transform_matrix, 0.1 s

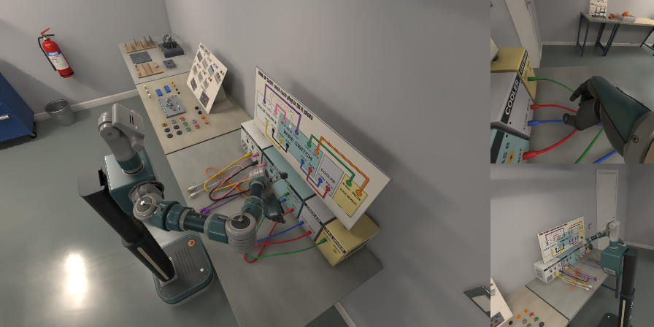R 548 -335 1041, 44 -24 -87, -46 -89 1, 18, tips 15 24 125, 15 70 125, 6 45 72, -10 40 66, -22 40 59. Base. Camera 158 -684 1979, 31 57 -76, 88 -48 1
matrix: 0.771 -0.463 0.436 0.548 -0.396 -0.886 -0.240 -0.335 0.498 0.012 -0.867 1.041; gripper: 0.018; thumb: 0.015 0.024 0.125; index: 0.015 0.070 0.125; middle: 0.006 0.045 0.072; ring: -0.010 0.040 0.066; little: -0.022 0.040 0.059
base: 0.000 0.000 0.000

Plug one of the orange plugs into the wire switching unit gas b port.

matrix: 0.697 -0.603 0.388 0.534 -0.514 -0.798 -0.315 -0.269 0.500 0.020 -0.866 1.041; thumb: 0.015 0.025 0.125; little: -0.021 0.039 0.060
